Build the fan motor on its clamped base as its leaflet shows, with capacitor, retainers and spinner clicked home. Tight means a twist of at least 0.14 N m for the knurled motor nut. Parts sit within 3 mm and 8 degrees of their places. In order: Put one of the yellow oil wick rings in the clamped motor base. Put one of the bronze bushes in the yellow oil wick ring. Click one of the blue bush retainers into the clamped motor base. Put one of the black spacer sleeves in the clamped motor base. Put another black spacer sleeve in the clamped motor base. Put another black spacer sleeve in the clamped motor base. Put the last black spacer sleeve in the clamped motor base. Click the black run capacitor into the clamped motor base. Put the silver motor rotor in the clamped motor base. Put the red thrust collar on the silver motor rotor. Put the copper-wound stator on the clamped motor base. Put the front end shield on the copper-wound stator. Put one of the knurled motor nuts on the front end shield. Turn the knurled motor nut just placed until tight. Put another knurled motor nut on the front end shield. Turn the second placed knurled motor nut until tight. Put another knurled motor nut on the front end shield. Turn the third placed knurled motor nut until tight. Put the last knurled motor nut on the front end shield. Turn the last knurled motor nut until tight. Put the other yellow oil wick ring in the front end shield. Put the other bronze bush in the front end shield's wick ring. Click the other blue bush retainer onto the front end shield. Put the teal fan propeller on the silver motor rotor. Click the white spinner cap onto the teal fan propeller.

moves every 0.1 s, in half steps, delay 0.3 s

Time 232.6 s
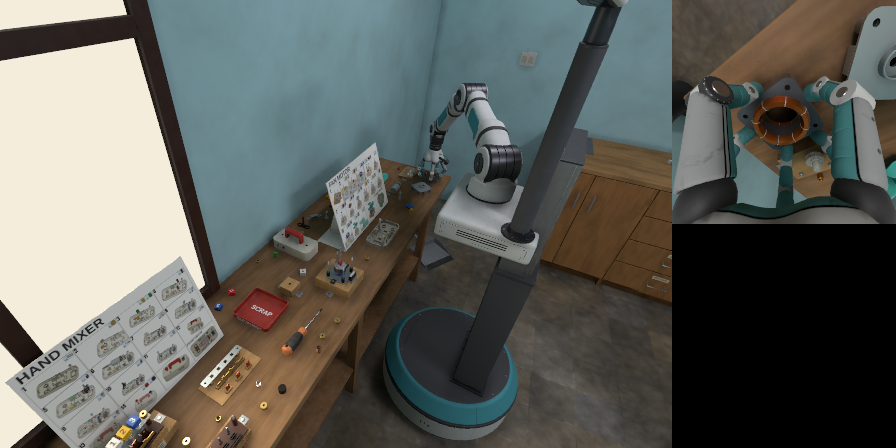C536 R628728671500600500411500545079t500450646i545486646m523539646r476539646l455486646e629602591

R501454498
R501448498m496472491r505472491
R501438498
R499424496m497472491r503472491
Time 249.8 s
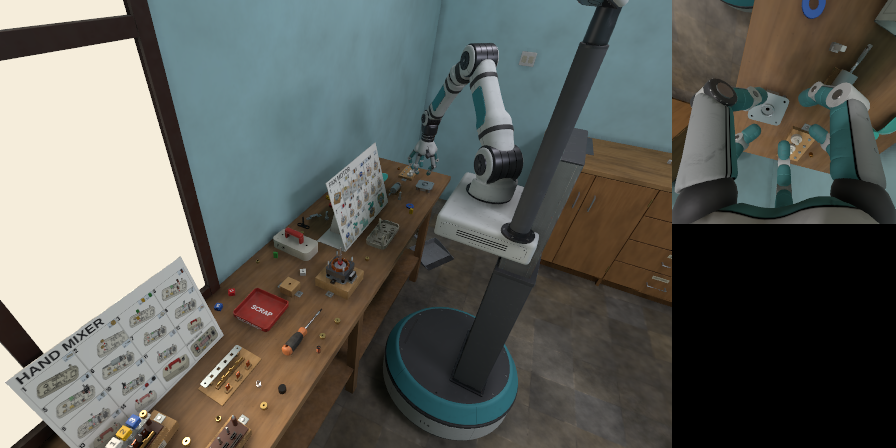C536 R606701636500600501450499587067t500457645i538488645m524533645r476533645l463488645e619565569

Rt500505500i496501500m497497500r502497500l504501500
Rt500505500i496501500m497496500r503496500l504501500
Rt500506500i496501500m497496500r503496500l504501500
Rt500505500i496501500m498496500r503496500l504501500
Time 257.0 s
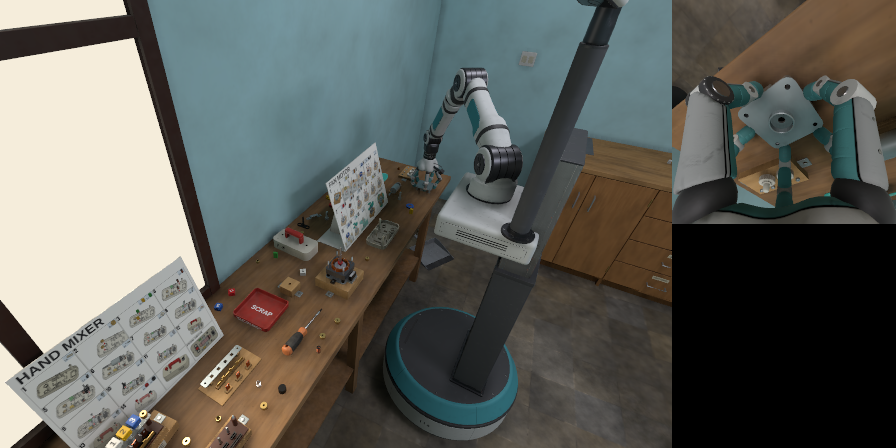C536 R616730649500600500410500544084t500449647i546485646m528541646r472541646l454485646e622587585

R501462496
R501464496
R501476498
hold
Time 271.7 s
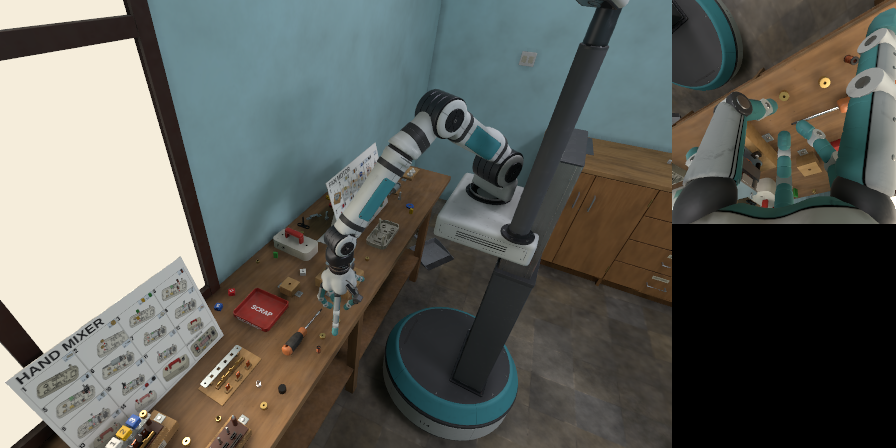C536 R505712437500600500408500538033t500474646i610464632m514519647r486519647l387463629e567575471

R502550501l498499498
R502550501l496499496
R502542501
R502534501
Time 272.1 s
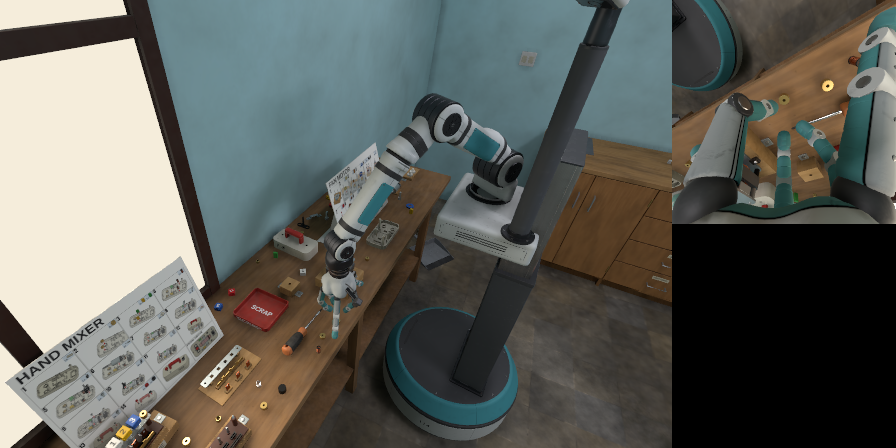C536 R505717437500600500408500538032t500475647i611464631m514519646r486519646l390464632e565578470

R502526501
R502520501
R502516501
R504512501
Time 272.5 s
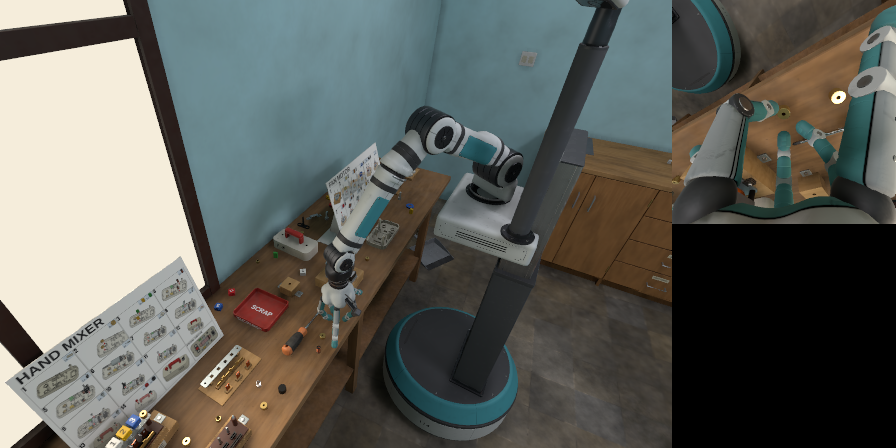C536 R505727437500600501408500538032t500476647i612464630m514519646r486519646l390464632e561585468

hold
R502500501
Rt500503500i501500499m499499500r501499500l497499497
Rt500505500m497497500r503496500
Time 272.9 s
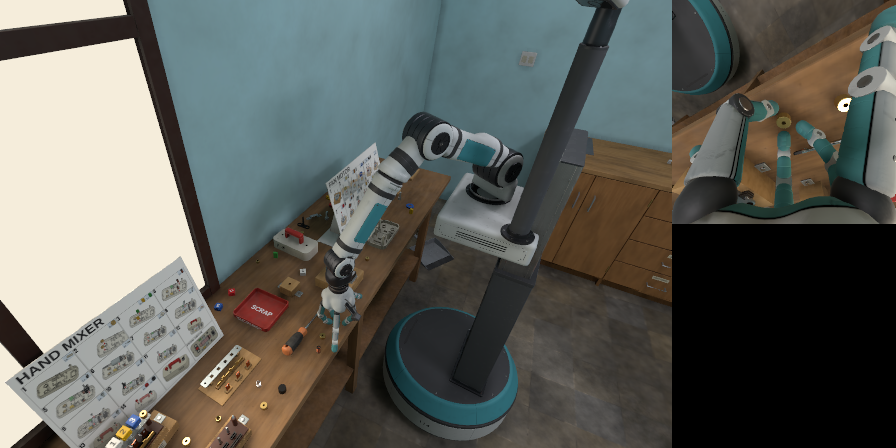C536 R505732437500600500408500538032t500476647i612464630m514519646r486519646l390464632e560588467

Rt500505500
Rt500505500i502499498m497496500r503496500
Rt500505500m498496500r503496500l498499498
Rt500505500m498496500r503496500
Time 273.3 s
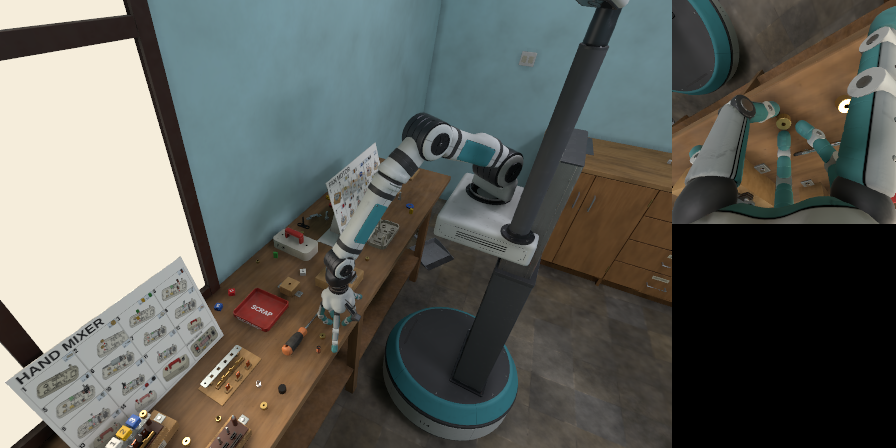C536 R505732437500600500408500538029t500479647i611464631m513519646r487518646l389464631e560588467

Rt500505500m497496500r503496500
Rt500501500m497496500r500499500
Rt500500499m497496500r500500499
Rt500505497m498498498r503496498l499500499
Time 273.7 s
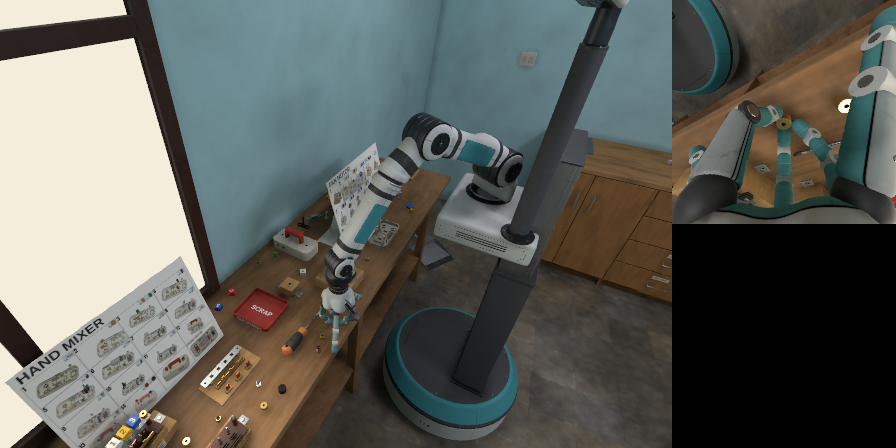C536 R505732437500600500408500538018t500484647i612464630m510514647r490514647l389464631e560588467

Rt500507497i497501502r504495498l502501502
Ri496501503m499499498r503496498l503501503
Rt500505498i496501503m499498498l503501503
hold
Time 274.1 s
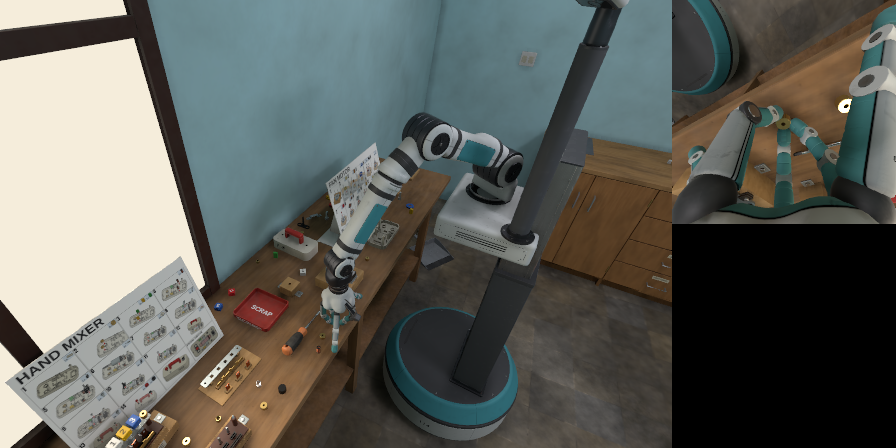C536 R505732437500600500408500538015t500485647i612464630m509512647r490513647l389464631e560588467

Ri502500499
R502494501
R502488501
R502480501m498498499r502495498l501500500
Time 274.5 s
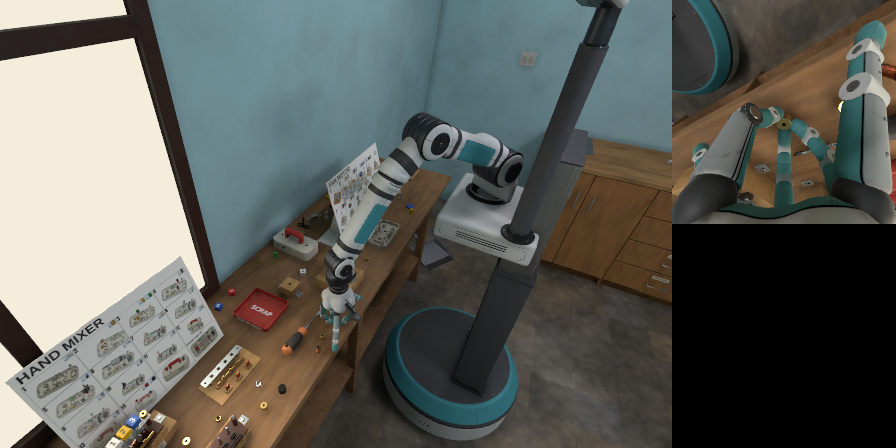C536 R505732437500600500408500538015t500486647i603466637m509513646r491514647l393465634e560588467

R502474501
R504470501i499500500
R502462501i499500501m497497498
R502452501i498501502
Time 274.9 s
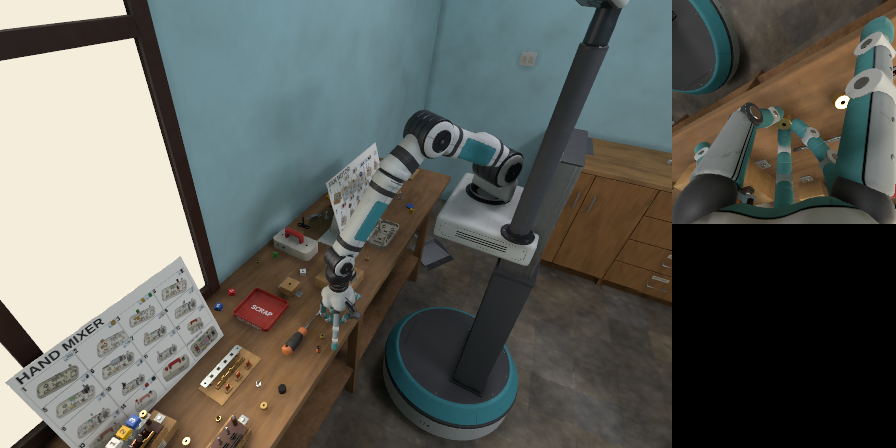C536 R505729437500600500408500538015t500486647i606466635m510513646r491514647l395466636e560586468

R503440503i496501503r503495497l496499497
R503426510500494500500i499500500
R505410529500478500500t500505497
R509406554501460498500t500506497i499500501r503495497l498499498
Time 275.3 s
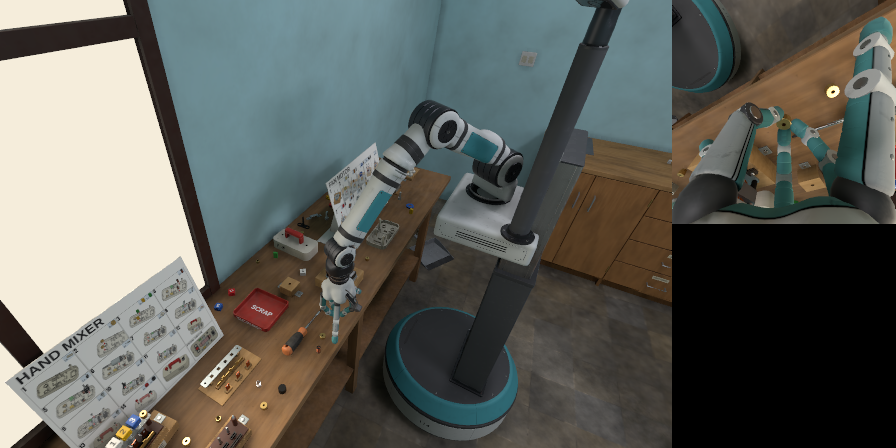C536 R505720437500600500408500538015t500486647i605466636m509513646r490514647l399467639e563581469

R516418584501448498500i495502503
R517434605500444500500
R516444613500444500500i499501501
R512448614501442498500i498500501
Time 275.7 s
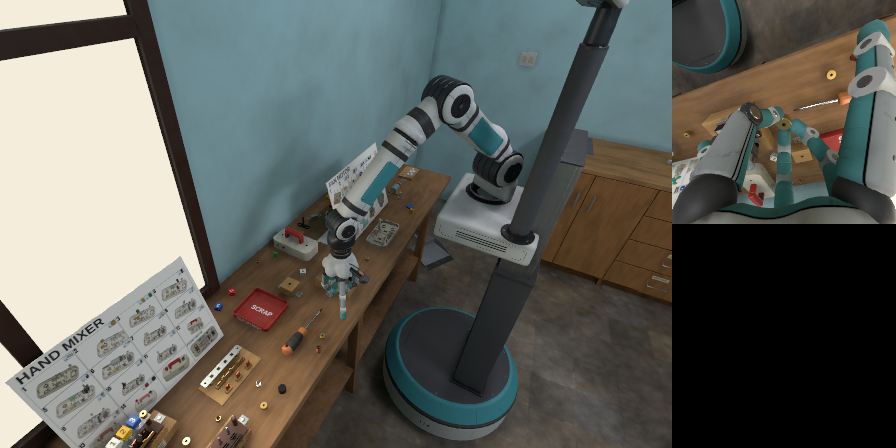C536 R507701446500600500401500517015t500486647i604466637m509513646r491513647l398467638e570568476

R505450614503436499500
R496454611502432501500i498500501r503494497l496499497
R484468602502432501500
R477492585503438499500
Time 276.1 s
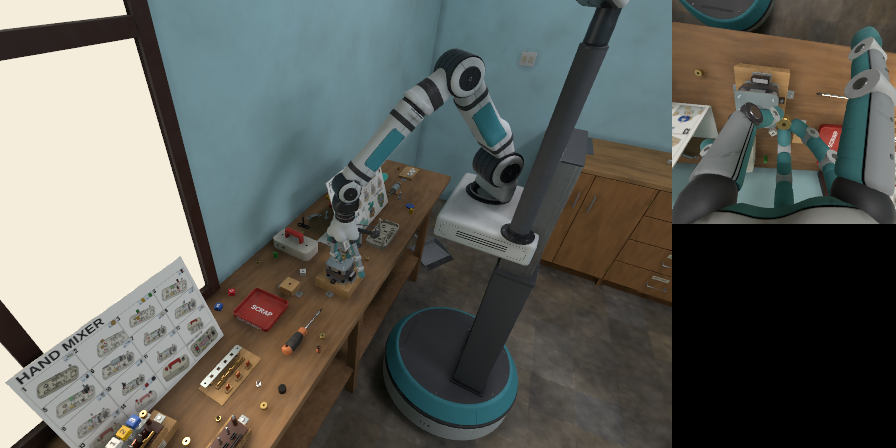C536 R509689470500600499404500472015t500486647i599468640m509513646r491514647l400467640e579556490

R481534555503458499500
R491564526502480501500
R499564510
R501552503
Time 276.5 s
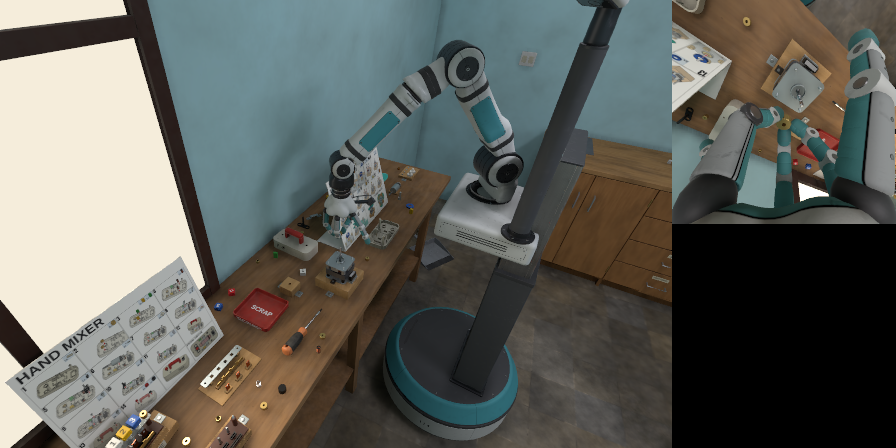C536 R506685491500600499428500431015t500486647i598468640m509513646r491513647l399467639e581552500

R504540501
R504528501
R502512501
R502502501
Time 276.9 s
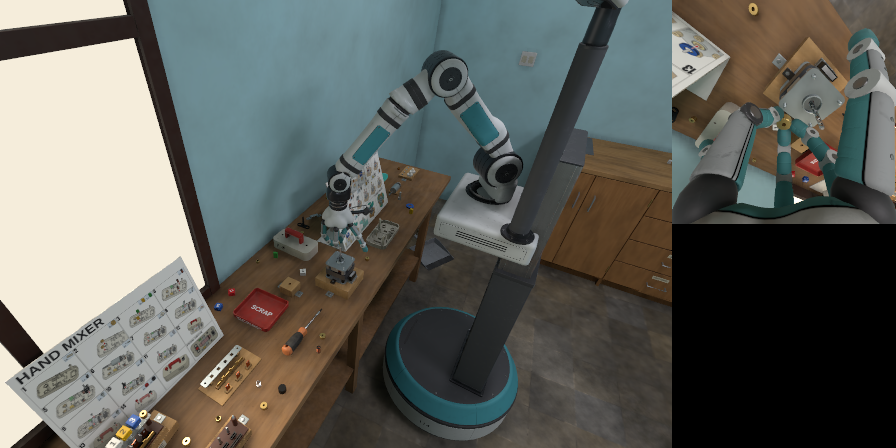C536 R505698493500600500431500427015t500486647i598468640m509513646r491513647l399467639e573559500

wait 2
R504500499
R505502498
R505506498
R503508499
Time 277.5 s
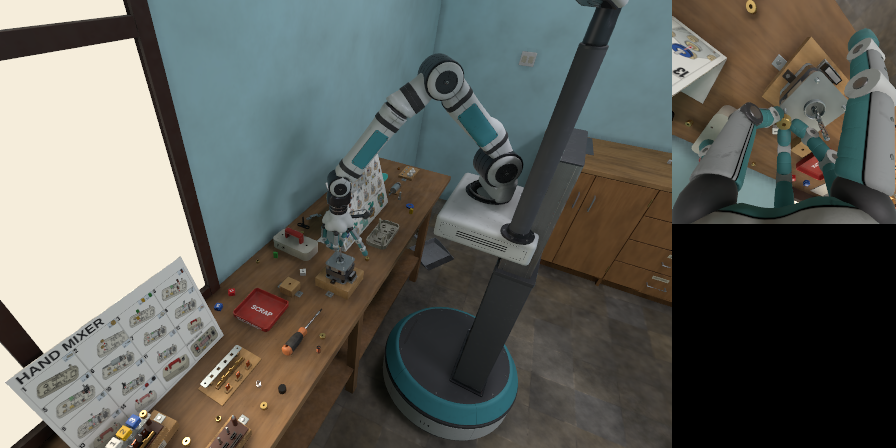C536 R505701493500600500431500427015t500486647i598468640m509513646r491513647l398467639e571561500

R502508501
R502506501
R504506501
R504506501t500504498m499498499r502495498l498500499
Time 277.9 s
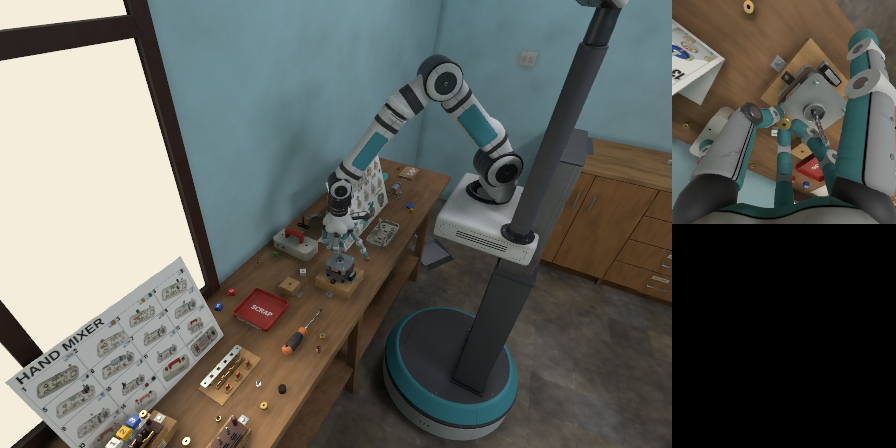C536 R505703493500600500431500427015t500486647i598468640m509513646r491513647l398467639e570561500

Rt500501499m500499499r501498499l499500500
R502500501t500499500m500501500r500501500
Rm500501500l501500501
Rt500499500m501501500r500501500
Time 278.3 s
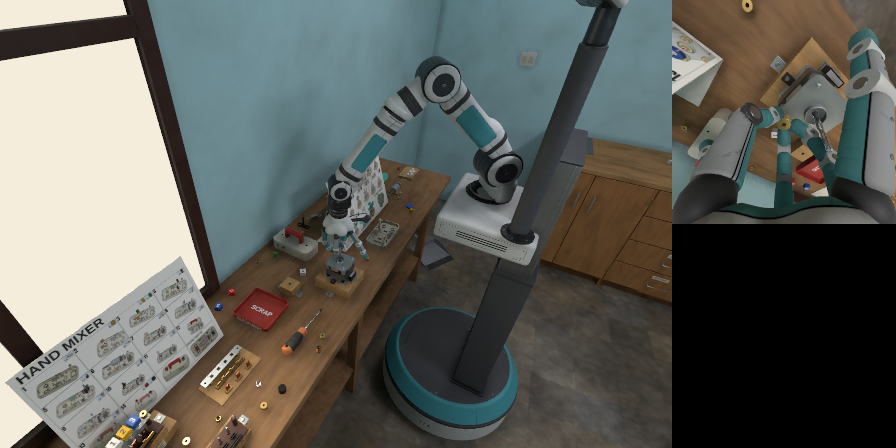C536 R505705493500600500431500427015t500486647i598468640m509513646r490513647l398467639e569562500

Rm501501500r499501500
Rt500497500m502503500r498502500
Rm501502500r498503500
Rt500497499i505499497m501501500r499501499l496499497
Ri509497493l493498494
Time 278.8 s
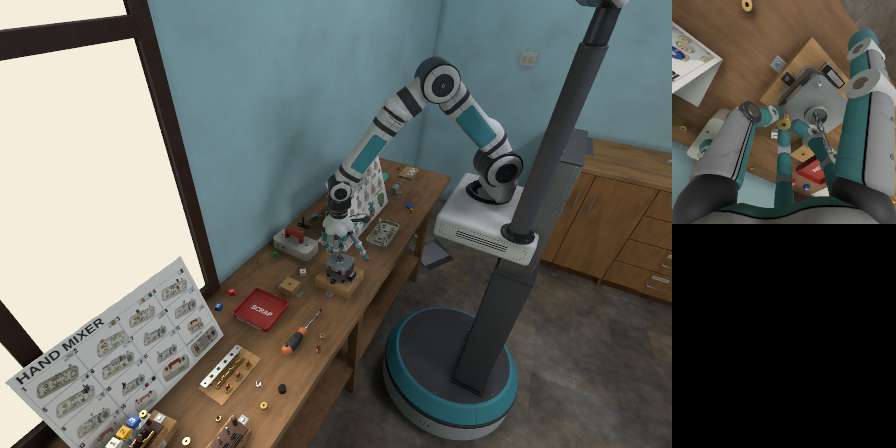C536 R505705493500600500431500427019t500484647i598468640m510514646r489515647l399467639e569563500

Ri511497492l493498494
Ri509497493r500499500l493498494
Ri506498495l494498495
hold
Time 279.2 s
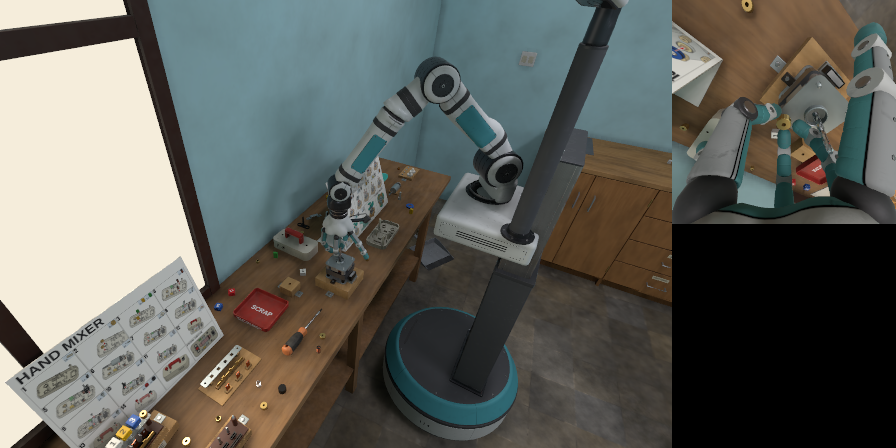C536 R505705493500600500431500427023t500481646i604466636m511516646r488517647l395466636e569563500

hold
R499500502492496487500t500503500i501500499m498498500r502497500l499500499
R497502501488502475500t500504500m498496500r503496500
R497504503489538482500t500504500m497496500r503496500
R501500503496578494500t500504500m497496500r504496499
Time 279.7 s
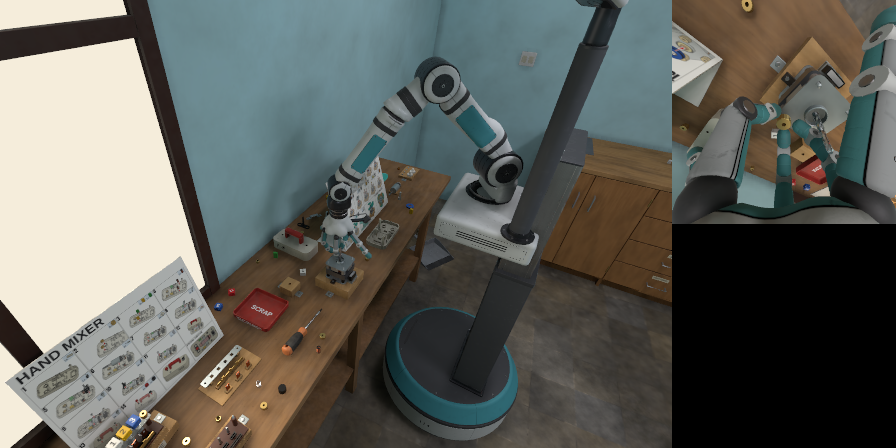C536 R505705493500600500431500427023t500481646i612464630m511516646r488516647l388464630e569563500

R506496502498600499500t500499500m497496500r501499500
R506496502499610502500t500503498m498498498r502497498l499499499
R506498502500612500500t500507496i499500500m496495496r503494496l501500501
R506498502500610500500t500511494i496501503m493493494r505490494l504501504
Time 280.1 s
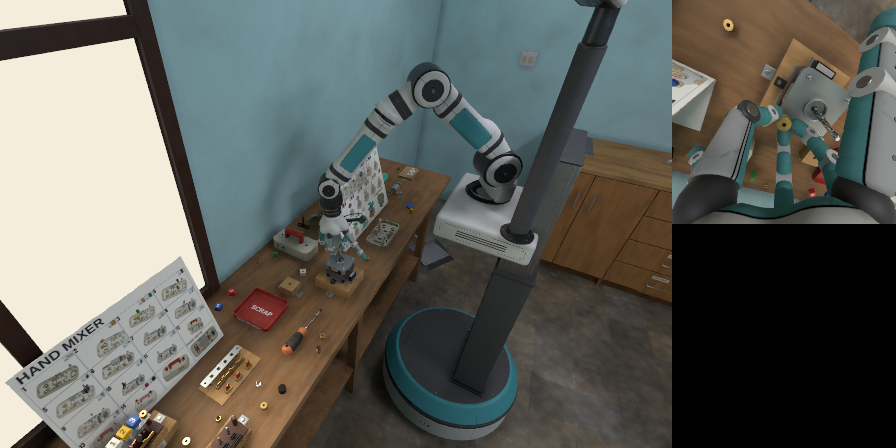C536 R504706493510599491413504450016t500484647i611464631m509512647r491513647l389464631e565566503

R506498502500602500500i494502505r504489494l507502506
R506498500499594502500i495502504l507502506
R506498500499578502500t500505497i501500500m497496497r502494497l502501501
R506496500500550500500t500501500i504498497m500499500r500499500l496499497
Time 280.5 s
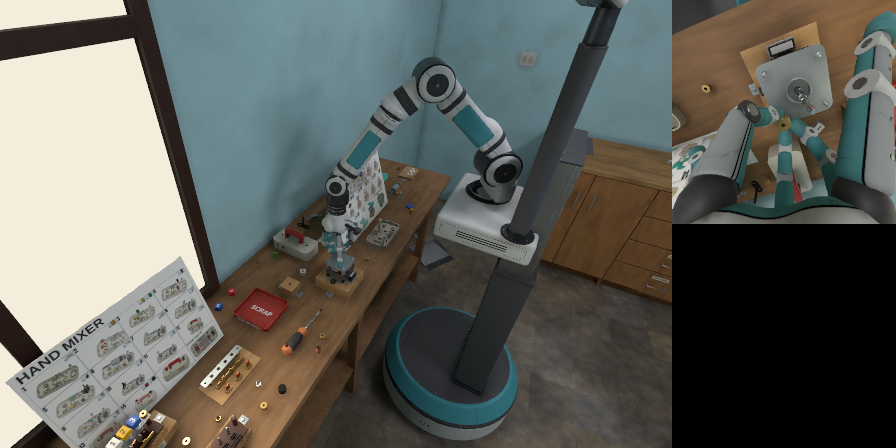C536 R505706493500599486405504532014t500485646i607465634m509511646r493514647l390464632e568563504

R506496502500508500500t500499500i505498496m501500500r500501500
R504498501500456500500t500499500m500501500r499500500
R502498501500420500500t500499499m500501499r499500499
R500498500500404500500t500499499r499501499
